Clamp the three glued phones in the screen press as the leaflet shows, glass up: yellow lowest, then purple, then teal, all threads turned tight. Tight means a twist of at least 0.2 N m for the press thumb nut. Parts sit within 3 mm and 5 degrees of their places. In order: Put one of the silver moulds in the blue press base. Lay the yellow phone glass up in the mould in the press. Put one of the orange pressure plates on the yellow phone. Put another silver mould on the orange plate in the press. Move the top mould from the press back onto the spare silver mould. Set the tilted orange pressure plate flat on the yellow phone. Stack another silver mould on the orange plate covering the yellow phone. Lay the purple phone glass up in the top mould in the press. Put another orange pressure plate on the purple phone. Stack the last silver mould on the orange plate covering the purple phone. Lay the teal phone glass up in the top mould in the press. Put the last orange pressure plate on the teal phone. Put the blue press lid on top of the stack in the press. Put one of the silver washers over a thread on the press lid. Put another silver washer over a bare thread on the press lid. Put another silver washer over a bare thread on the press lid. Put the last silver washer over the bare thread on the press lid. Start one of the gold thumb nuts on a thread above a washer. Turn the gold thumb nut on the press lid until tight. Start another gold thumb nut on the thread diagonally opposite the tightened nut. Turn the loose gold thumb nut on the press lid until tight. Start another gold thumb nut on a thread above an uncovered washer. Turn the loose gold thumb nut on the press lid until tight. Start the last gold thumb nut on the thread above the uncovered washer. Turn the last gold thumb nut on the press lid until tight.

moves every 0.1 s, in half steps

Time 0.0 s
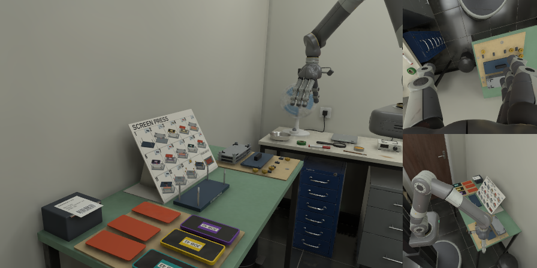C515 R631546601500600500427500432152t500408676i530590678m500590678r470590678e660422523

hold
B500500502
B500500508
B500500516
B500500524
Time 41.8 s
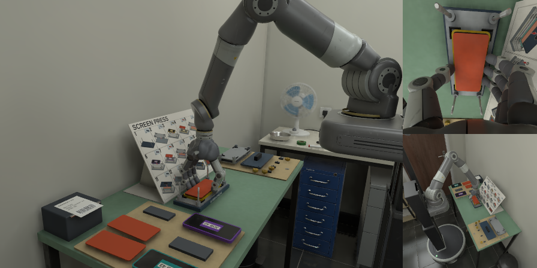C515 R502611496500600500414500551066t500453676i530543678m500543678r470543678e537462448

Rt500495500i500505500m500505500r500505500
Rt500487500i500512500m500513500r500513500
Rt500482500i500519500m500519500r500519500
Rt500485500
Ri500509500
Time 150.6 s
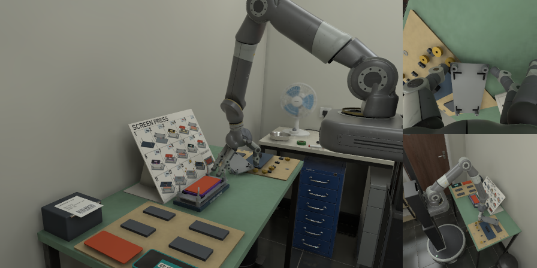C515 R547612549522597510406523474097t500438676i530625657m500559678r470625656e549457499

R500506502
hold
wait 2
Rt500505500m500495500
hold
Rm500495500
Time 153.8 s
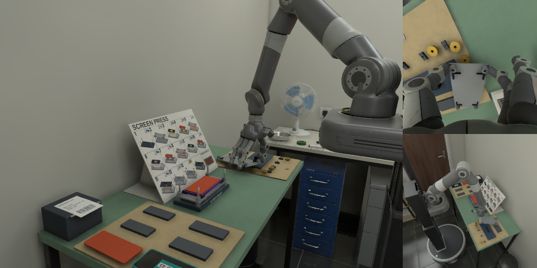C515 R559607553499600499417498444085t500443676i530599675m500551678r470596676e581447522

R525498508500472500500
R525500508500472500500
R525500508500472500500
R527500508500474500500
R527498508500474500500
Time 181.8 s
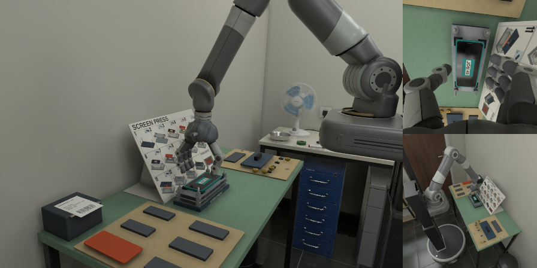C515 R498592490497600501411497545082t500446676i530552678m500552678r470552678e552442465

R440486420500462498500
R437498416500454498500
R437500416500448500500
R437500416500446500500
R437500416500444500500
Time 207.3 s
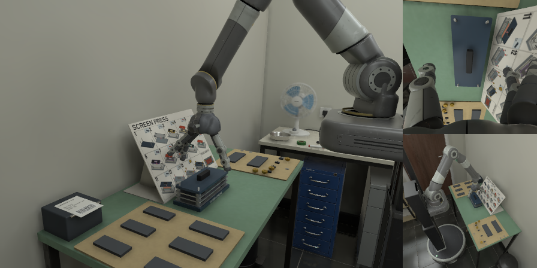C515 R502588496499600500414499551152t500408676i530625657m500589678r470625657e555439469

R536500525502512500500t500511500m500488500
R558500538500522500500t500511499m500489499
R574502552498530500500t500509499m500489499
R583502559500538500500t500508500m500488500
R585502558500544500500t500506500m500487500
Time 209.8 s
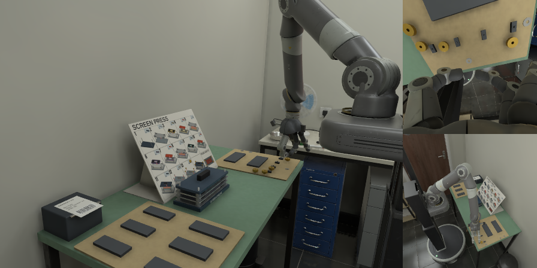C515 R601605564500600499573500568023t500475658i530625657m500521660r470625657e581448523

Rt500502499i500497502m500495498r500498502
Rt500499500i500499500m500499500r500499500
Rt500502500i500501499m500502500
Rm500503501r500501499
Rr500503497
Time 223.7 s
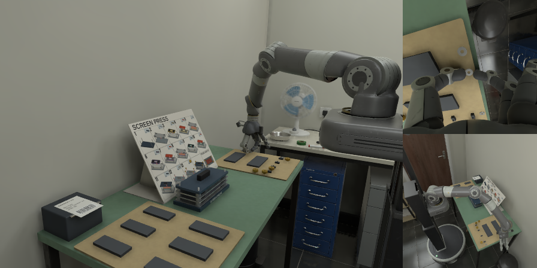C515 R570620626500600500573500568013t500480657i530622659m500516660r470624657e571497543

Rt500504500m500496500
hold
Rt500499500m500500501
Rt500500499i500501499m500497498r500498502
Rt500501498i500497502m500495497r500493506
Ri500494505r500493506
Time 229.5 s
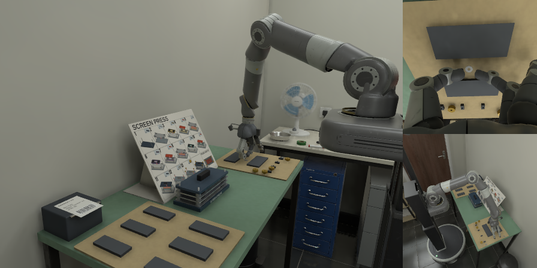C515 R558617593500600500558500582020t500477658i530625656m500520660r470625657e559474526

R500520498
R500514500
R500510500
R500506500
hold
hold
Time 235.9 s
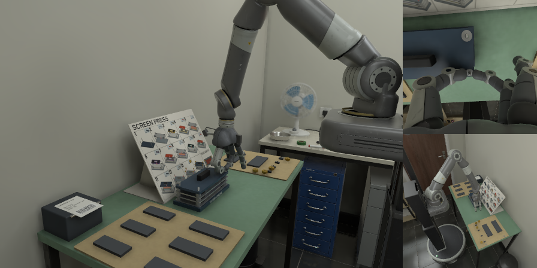C515 R523604513500600500560500580009t500482658i530600673m500515660r470600674e546449469

hold
Rt500502499m500498499
R500498500t500500499m500499500
R500494500t500498500m500502500
R500486502t500497500m500503500
R503468504t500495500i500503498m500505500r500503498
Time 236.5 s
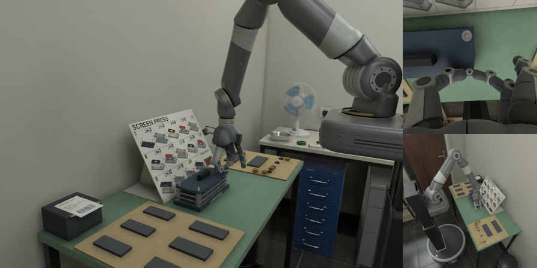C515 R523602513500600500560500580012t500481657i530600673m500516660r470600674e547448469

R506452511t500496500i500513492r500514492
R512446541i500518489m500503500r500518488
R523452571500502500500i500517488r500517488
R528472593498504500500i500511491r500512491
R531490601498506498500i500507494r500508494
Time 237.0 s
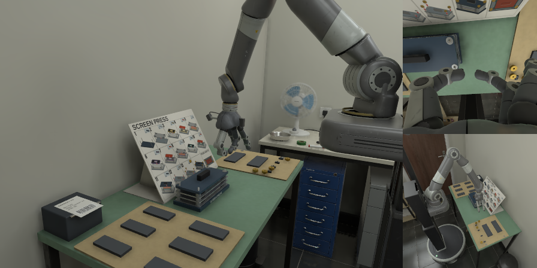C515 R527590527499600500561501579020t500477657i530620661m500520660r470620661e553442473

R531498605500506498500
R531500603502506500500
R533500602500506500500
R533500602500506500500
R531500605502506500500
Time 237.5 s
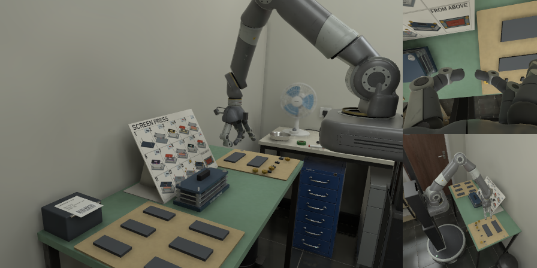C515 R536590556500600499566500575020t500477657i530624657m500520660r470624657e552448491

R531500603502508500500
R531500603500508502500r500500499
R531500603500508502500
R531500603502508500500r500501499
R531500603502506500500
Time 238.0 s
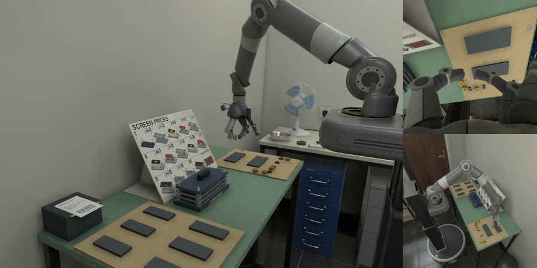C515 R545590585500600499571500570020t500477657i530624657m500520660r470624657e555458509

R531500603502506502500
R533500604502506502500e517552562
R533504602500506500500
R531512601500506500500
R531526599502506502500
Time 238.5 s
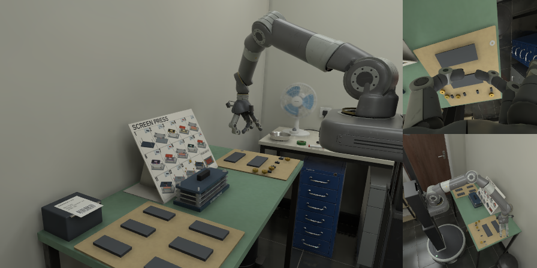C515 R553591611501600499575500566020t500477657i530624657m500520660r470625657e561475528

R528542593
R521562574502502502500
R516574552
R508568529
R502552512
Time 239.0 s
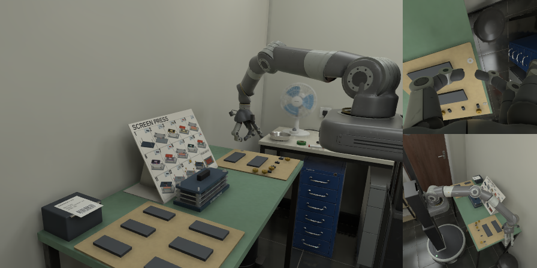C515 R560606631500600498576501564020t500477657i530624657m500520660r470625657e570498543

R498528502
hold
hold
hold
hold
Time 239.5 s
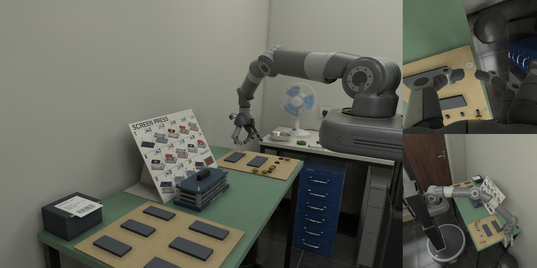C515 R559611632500600500576500564020t500477657i530624657m500520660r470625657e570500543

hold
hold
R500510500
R502522500
R502530500
R500528500
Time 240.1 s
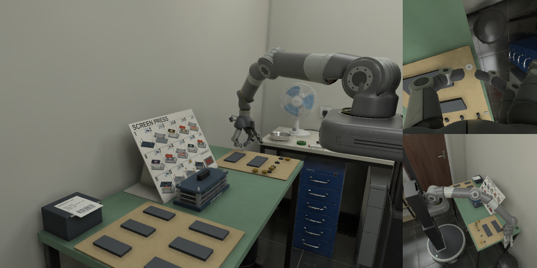C515 R560615632500600500577500564020t500477657i530624657m500520660r470625657e571503544

R498524500
R500518500
R500514500
R500512500
hold
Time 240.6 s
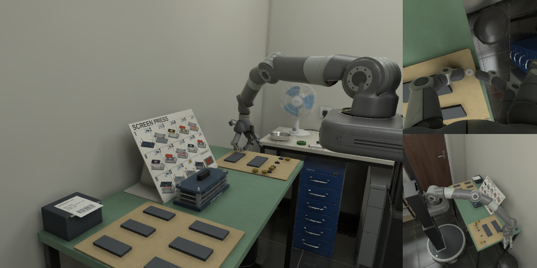C515 R560620632500600500577500564020t500477657i530624657m500520660r470625657e571507545

hold
Rt500500501
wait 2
Rt500505501m500496501
Rt500505500
Rm500495500
Rt500504500m500495500
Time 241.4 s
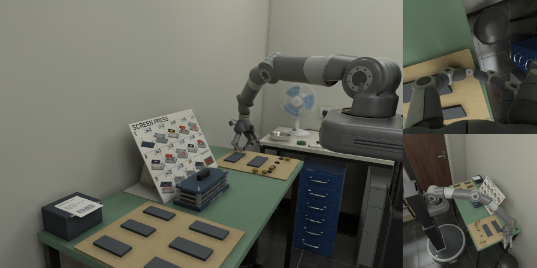C515 R560620632500600500576500564013t500481658i530624657m500517660r470625657e571507545

Rt500503500m500495500
Rt500503500
Rt500500499m500498499r500499501
Rt500502498i500495504m500495497r500495505
Ri500493506r500493506
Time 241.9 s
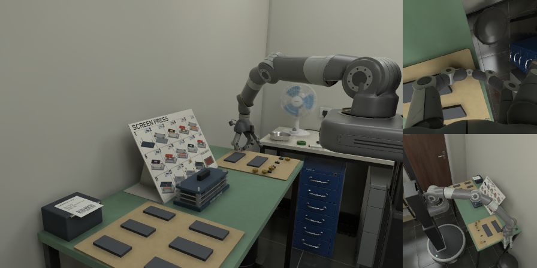C515 R560620632500600500577500564009t500482658i530623658m500515660r470624658e571507545

R500498498i500492506m500495498r500493506
R500494498t500503499i500492506r500492506
R500488500i500492506r500492506
R500480500i500492505r500492506
R500472500i500492505r500492505
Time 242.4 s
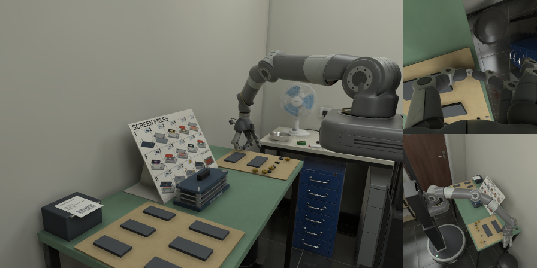C515 R559618632500600500576500564009t500482658i530611667m500514660r470612667e571505544

R500464500i500492505r500495503
R500458500i500493504
R499446496i500494503r500496502
R497430494
R493418479500500498500
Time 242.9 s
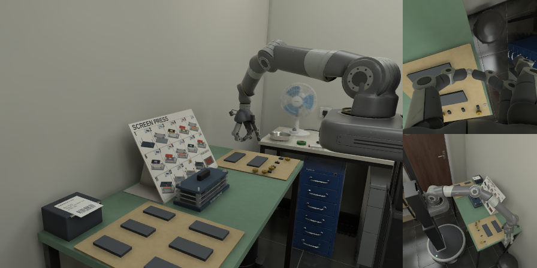C515 R559604631499600500576500564009t500482658i530601673m500514660r470604672e570494542

R486416458500502498500r500496502
R474430435
R467452416498502498500e458424433
R464476404498504498500e455436430
R461492401498504498500e459446429
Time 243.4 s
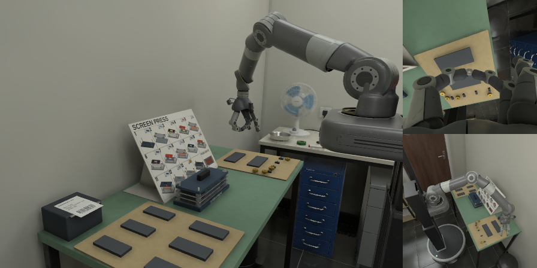C515 R552588613500600501578500563009t500482658i530600673m500514660r470601674e560471525

R461498401498506498500
R461500401498506500500
R461500401498504500500
R463500400498504498500
R463502400498506498500
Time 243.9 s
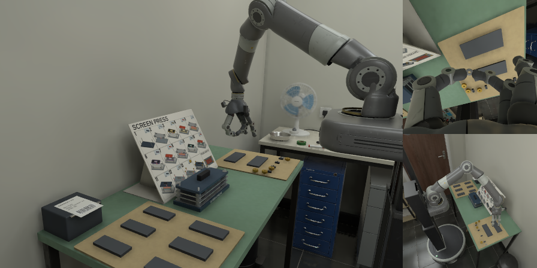C515 R542587585500600500581500559009t500482658i530600673m500514660r470600674e552459506

R461502401500506500500
R461500401500506500500
R463498400498506498500
R463500400498506498500
R461500403498508500500
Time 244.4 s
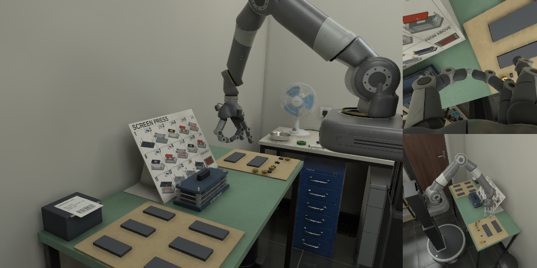C515 R531588557500600500585500553009t500482658i530600673m500514660r470600674e548451486

R461500403498506500500
R463500400500506500500
R463502400500506498500
R461500401498506498500e495494426
R461500403498506500500e499496425
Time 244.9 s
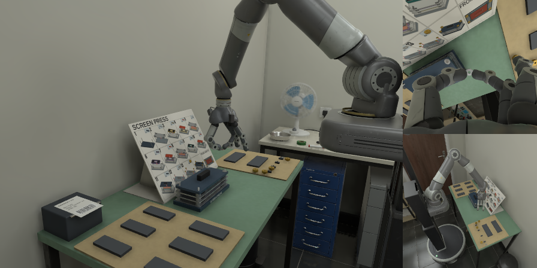C515 R520588529500600500588500548009t500482658i530600673m500514660r470600674e547447466

R463500402500506500500e504494429
R463500402500506500500e506496432
R461500403498504500500e506498432
R461500401498504500500e508502432
R463500400500504500500e511502434
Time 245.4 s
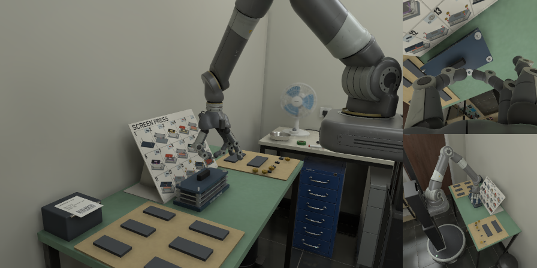C515 R510588501500600500590500543009t500482658i530600673m500514660r470600674e549446446

R463500400500504500500
R461500403498504500500
R464508406498504500500
R467520412
R474532433500502500500
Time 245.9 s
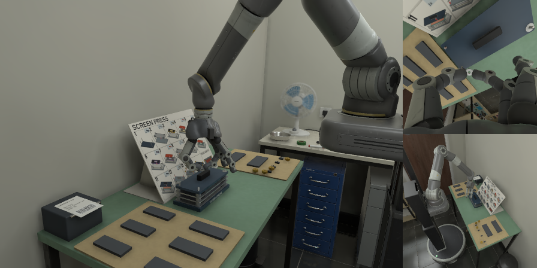C515 R500590475500600500592500539009t500482658i530600673m500514660r470600674e551450429

R487540464
R494532487
R500514500
hold
hold
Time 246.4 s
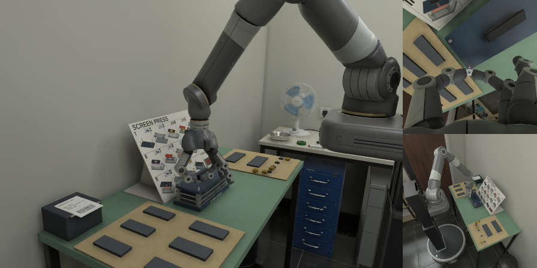C515 R498596470500600500592500539009t500482658i530600673m500514660r470600674e549454426

R500500500
hold
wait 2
R500508502
R500516502
R500520502
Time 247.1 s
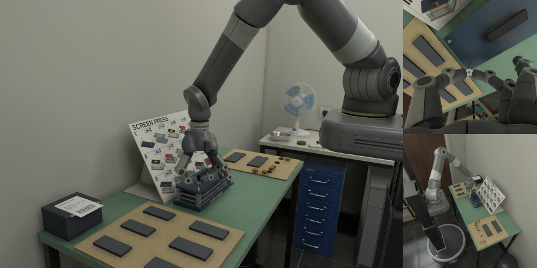C515 R498598470500600500592500539009t500482658i530600673m500514660r470600674e548455427

R500518500
R500512500
R500508500
R500508500
R500510500
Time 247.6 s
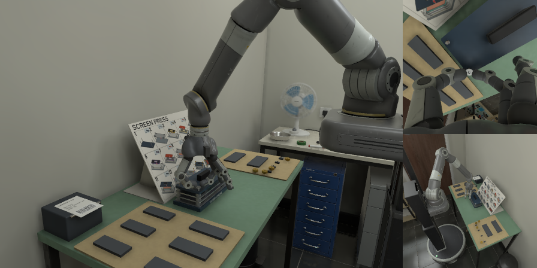C515 R498602470500600500592500539009t500482658i530600673m500514660r470600674e546457427

R500510500
R500508500
R500506500
R500506500
hold
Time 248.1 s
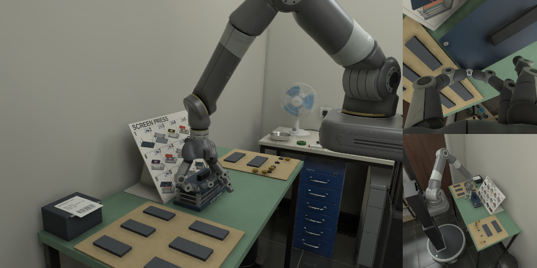C515 R498604470500600500592500539009t500482658i530600673m500514660r470600674e545459428

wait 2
Rt500502499m500498499
R500498500t500499500m500499500
R500494500t500498500m500502500
R502486500t500497500m500503500
R505468503t500495500i500503498m500506500r500503498
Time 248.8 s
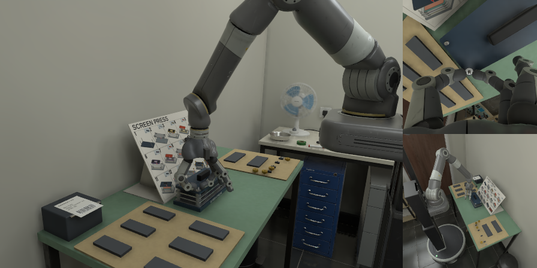C515 R498602470500600500592500539012t500480658i530600673m500516660r470600674e545458427

R508452511500498500500t500497500i500513493r500513492
R527446534500492500500i500518489r500516490
R547452558500484500500i500517488r500515490
R560470576500478500500i500511491r500512491
R565490584500472500500i500507494r500509493
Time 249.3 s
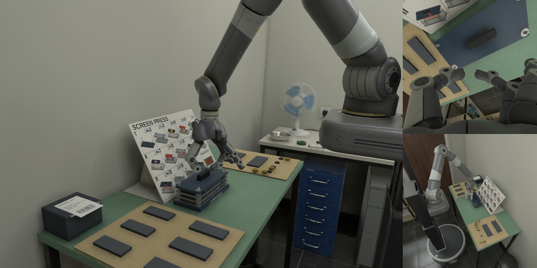C515 R507590482499600500587500549020t500477658i530620661m500520660r470619662e552446436

R567500585500466498500i500504497
R569500585500462498500i500503498
R569500585500460500500
R569500583500458500500
R569500583500456498500
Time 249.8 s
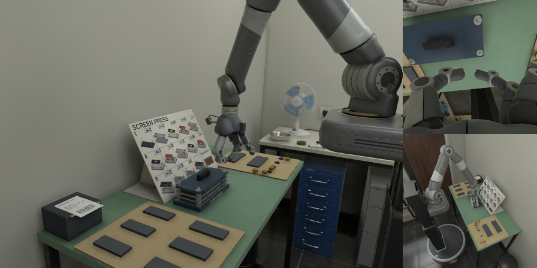C515 R526590505499600500563501578020t500477658i530625657m500520660r470624657e555438460

R567500583502454498500
R567498585502452500500r500500499
R569498585500450500500
R569500585500448500500r500501499
R567500585500448500500
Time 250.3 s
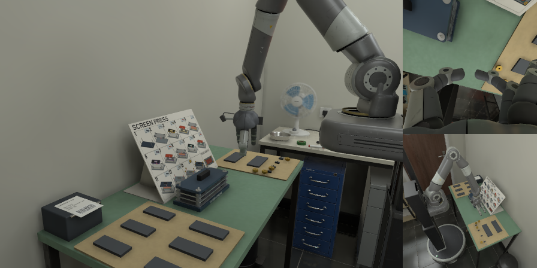C515 R545590529500600500519500598020t500477658i530625657m500520660r470624657e564435483

R567500583500448500500
R567500583500450500500
R569500585500450498500
R569500585502450500500
R569500583502450500500
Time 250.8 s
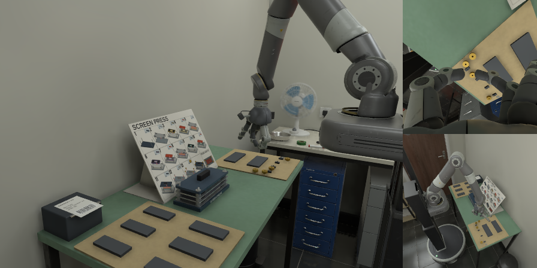C515 R562590550500600500474500597020t500477658i530625657m500520660r470625657e576436504

R569498585500450500500e542512554
R567498585500454500500e542516554
R567500583502456500500
R569500585502458500500
R567500585500460500500
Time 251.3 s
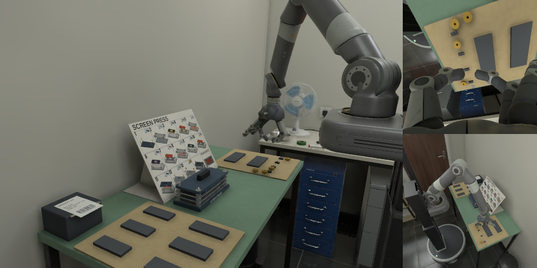C515 R583590576500600500431500572020t500477658i530625657m500520660r470625657e589441519

R567506583500462500500
R567512583502466500500
R564524580502470500500
R561540574502474500500
R549560561502484500500
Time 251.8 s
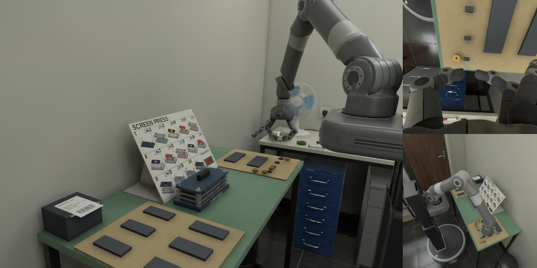C515 R601596599500600500411500546020t500477658i530625657m500520660r470625657e602452535

R535574545
R518568524
R505552507502500502500
R500526500
hold
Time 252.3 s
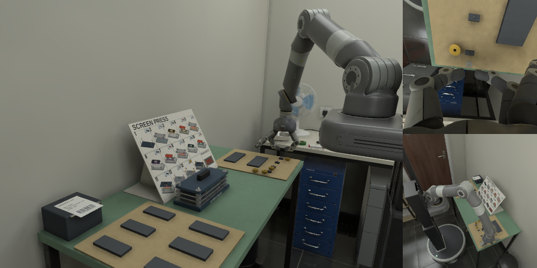C515 R607611605500600500410500544020t500477658i530625657m500520660r470625657e606465544

hold
hold
R500500500
hold
hold
R500512498
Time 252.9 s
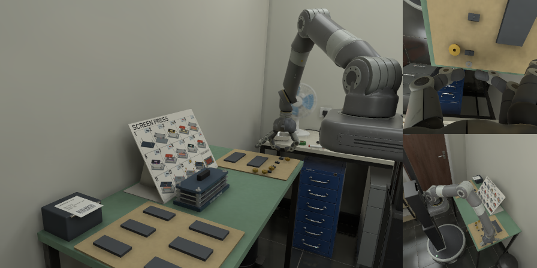C515 R607611605500600500410500544020t500477658i530625657m500520660r470625657e606464544

R500524498
R500528500
R500526500
R500524498
R500518500
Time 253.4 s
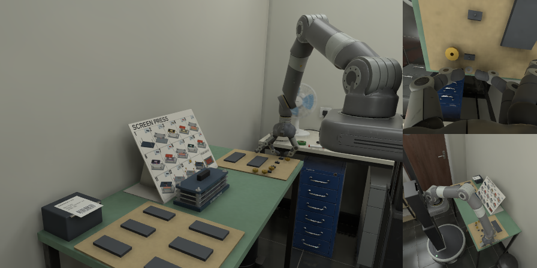C515 R606618605500600500410500544020t500477658i530625657m500520660r470625657e606469547

R502514500
R502512500
hold
hold
hold
Rt500505500m500495500
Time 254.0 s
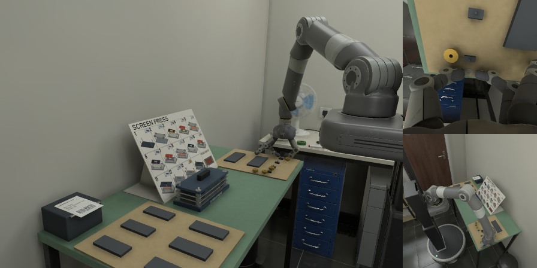C515 R607620605500600500410500544020t500477658i530625657m500520660r470625657e606471547

hold
Rm500495500
Rt500504500m500495500
hold
Rt500503500m500500501
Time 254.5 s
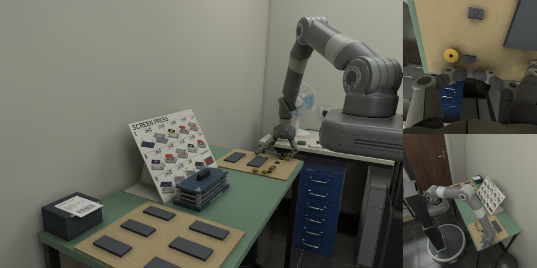C515 R607620605500600500410500544011t500482658i530625657m500515660r470625657e606471547

Rt500500499i500499501m500498498r500499501
Rt500501498i500495504m500495497r500494505
R498502500i500492507r500493506
R498498500t500502499i500492506r500493506
R500494500t500503499i500492506r500492506
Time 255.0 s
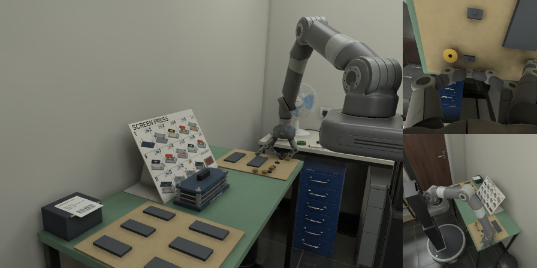C515 R606620605500600500410499544011t500481657i530619662m500515659r470619662e606471547

R502488500i500492506r500492506
R502480500500500498500i500492506r500492506
R500472500i500492505r500492505
R498466498
R500458500i500496503r500497501
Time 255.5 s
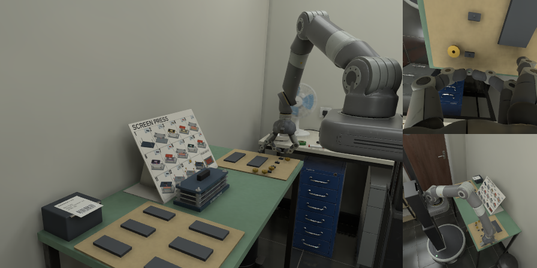C515 R607614605500600500410500544010t500481658i530607670m500515659r470606671e606466545

R498446498i500495503r500496502
R493428495i500496502r500495502
R483418482i500499500r500495503
R467416466498498500500i500499500e478436449
R450432449498494500500i500497501
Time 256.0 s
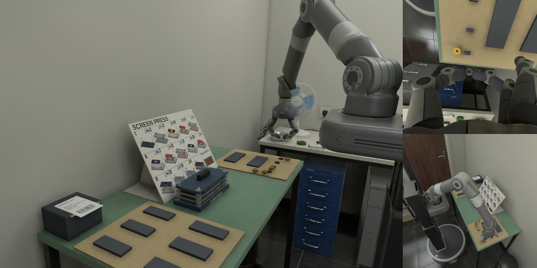C515 R601592600500600501409499543010t500481658i530603672m500515659r470601674e603451535

R434456435498492500500
R426478426498490498500
R424492424498488498500
R424500424500486500500
R424502422500484500500
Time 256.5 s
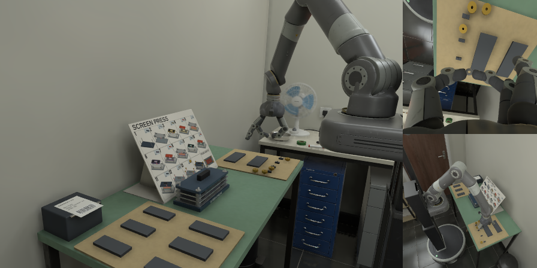C515 R581588579500600501405500532010t500481658i530600674m500515659r470600674e595440521

R424500422498484500500
R424500422498484500500
R424500424498484500500
R424500424498482500500
R422498424500482500500
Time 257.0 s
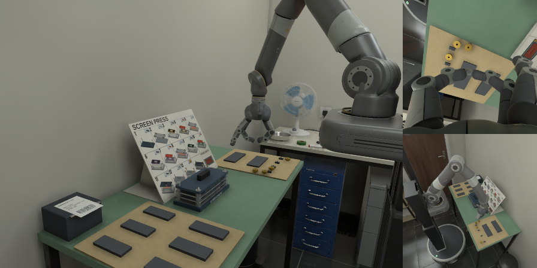C515 R561588560500600500402500518010t500481658i530600674m500515659r470600674e585436511

R424500422500482500500
R424500422500480500500
R424500424498480500500
R424500424498482500500
R424500422500482500500
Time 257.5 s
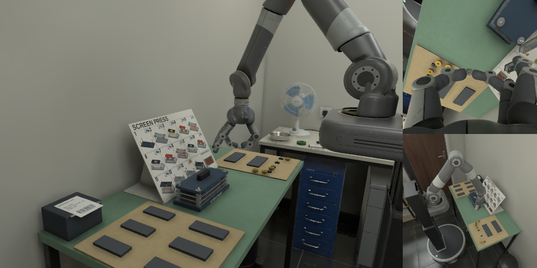C515 R538588536500600500400500498010t500481658i530600674m500515659r470600674e576435500

R424500422500482502500
R422500424498482502500
R425500426498482500500e461508457
R424500424500482500500e461508453
R424500420500482500500
